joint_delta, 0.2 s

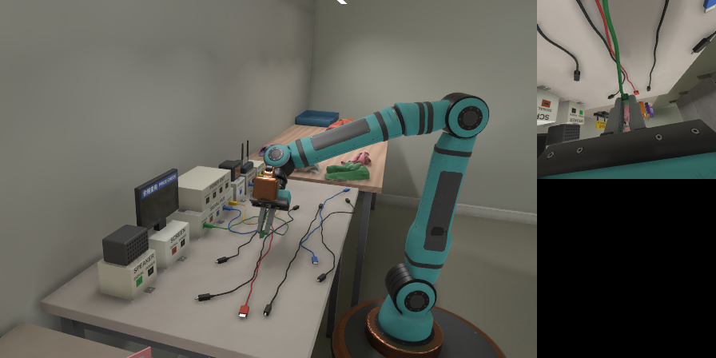R joints -35 -11 123 49 65 -96, 386 409 109, -24 66 -71, -94 -34 0, 10. Camera -219 1263 602, 54 -78 -31, -81 -58 4

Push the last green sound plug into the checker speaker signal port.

R448502506508371610490
